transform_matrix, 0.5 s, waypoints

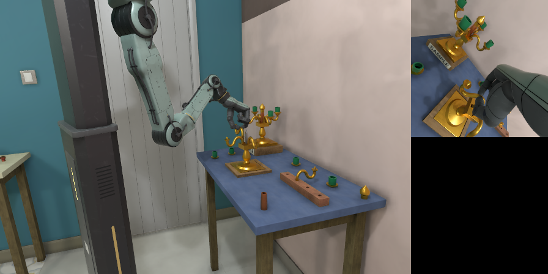R 570 24 185, -7 -25 -97, 95 -30 1, 0, tips 23 44 128, 25 66 131, 8 54 76, -13 52 67. Base. Camera -294 -857 470, 58 78 -25, 80 -60 -5
matrix: 0.293 0.954 -0.067 0.570 0.920 -0.300 -0.253 0.024 -0.262 0.013 -0.965 0.185; gripper: 0.000; thumb: 0.023 0.044 0.128; index: 0.025 0.066 0.131; middle: 0.008 0.054 0.076; ring: -0.013 0.052 0.067
base: 0.000 0.000 0.000

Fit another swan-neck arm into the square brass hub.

matrix: 0.284 0.959 -0.002 0.573 0.926 -0.275 -0.258 0.017 -0.248 0.071 -0.966 0.179; thumb: 0.026 0.063 0.117; index: 0.030 0.045 0.117
